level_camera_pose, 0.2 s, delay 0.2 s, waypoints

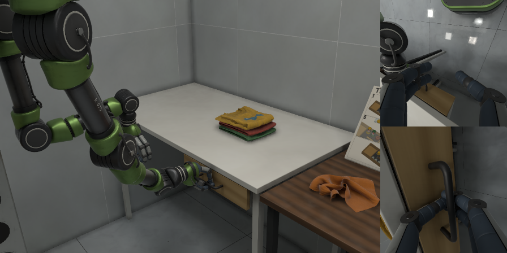R 41 777 1292, 65 61 45, -51 79 -34, 0, tips 0 0 142, 12 5 146, -12 5 145. L -217 676 1324, 36 87 -33, -54 48 69, 40, tips 0 29 146, 12 -28 147, -12 -28 146. Base. Camera 1479, -2 38 92, 100 5 0
R510694573565561545449579466000t500500500i500500500m500500500 L446669581536587467446548569040t500500500i500500500m500500500 B500500500

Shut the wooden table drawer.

R509694572566561545449579467000t500493502i500500499m500501500 Lm500500501 B500499500
